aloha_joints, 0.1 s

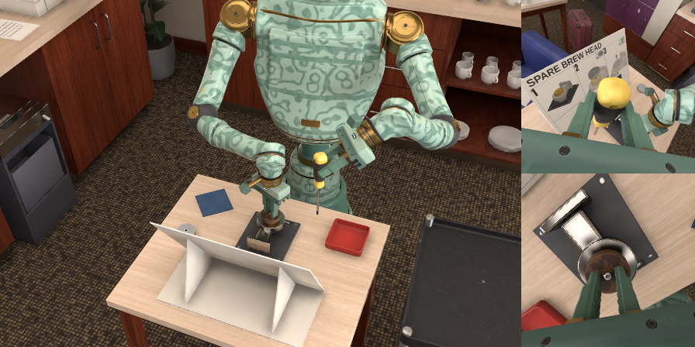R joints 46 17 -64 91 88 -121 -45, 414 -69 92, -1 -1 -100, -54 -84 1, 19. L joints 55 28 -29 99 104 -92 8, 543 85 399, 34 -75 -56, -91 -42 2, 32. Torso joints 457. Base. Camera 1627 203 1342, -73 -18 -66, -22 97 -2
[0.967, 0.483, -0.510, 1.723, 1.817, -1.611, 0.144, 0.29, 0.805, 0.299, -1.117, 1.593, 1.532, -2.116, -0.782, 0.17, 0.457, 0.000, 0.000, 0.000]

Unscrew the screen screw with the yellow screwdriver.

[0.967, 0.483, -0.510, 1.723, 1.817, -1.610, 0.144, 0.00, 0.806, 0.301, -1.116, 1.595, 1.536, -2.116, -0.298, 0.17, 0.457, 0.000, 0.000, 0.000]
